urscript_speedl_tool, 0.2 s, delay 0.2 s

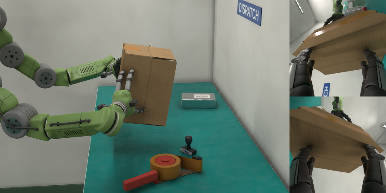R -56 489 1488, 28 -8 96, -23 -97 -1, 126, tips 19 -74 146, 18 75 146, -18 74 147, -18 -74 147. L -72 489 1712, 41 -7 -91, 23 97 2, 126, tips 19 74 146, 18 -74 147, -18 -74 147, -18 74 147. Base. Camera 765, -1 32 95, 100 2 0

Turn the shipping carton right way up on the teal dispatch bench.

speedl(in_tool([0.014, 0.011, 0.003, -0.12, 0.48, -0.52]), a=5) # right
rq_move(16) # right
set_thumb([0.000, 0.000, 0.000]) # right
set_index([0.000, 0.000, 0.000]) # right
set_middle([0.000, 0.000, 0.000]) # right
set_ring([0.000, 0.000, 0.000]) # right
speedl(in_tool([0.013, -0.011, 0.005, 0.11, 0.47, 0.53]), a=5) # left
rq_move(19) # left
set_thumb([0.000, 0.000, 0.000]) # left
set_index([0.000, 0.000, 0.000]) # left
set_middle([0.000, 0.000, 0.000]) # left
set_ring([0.000, 0.000, 0.000]) # left
set_base([0.000, 0.000, 0.00])
